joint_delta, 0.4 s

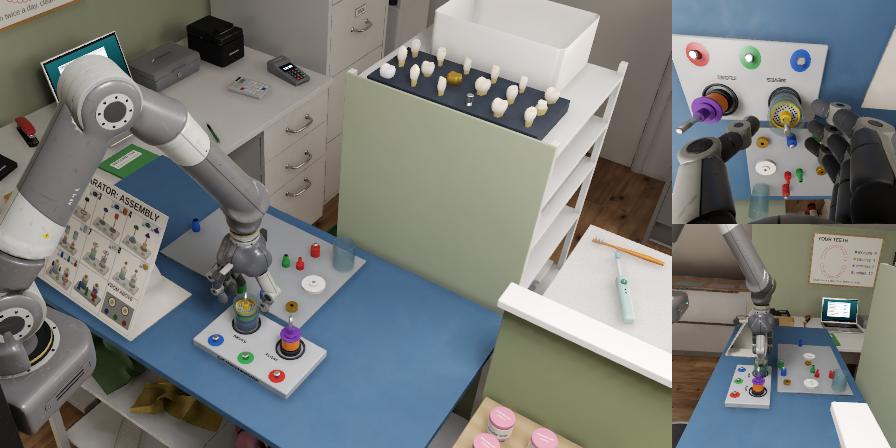R joints 31 29 4 118 -9 37 -119, 489 -202 112, 4 3 -100, 14 99 4, 65, tips 0 -45 176, 30 43 178, 0 43 178, -30 43 178. Torso joints 870. Base. Camera -502 -842 1274, 71 31 -63, 44 -90 4

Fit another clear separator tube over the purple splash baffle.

R471544482369483588483501t500500500i500500500m500500500r500500500 T501 B500500500
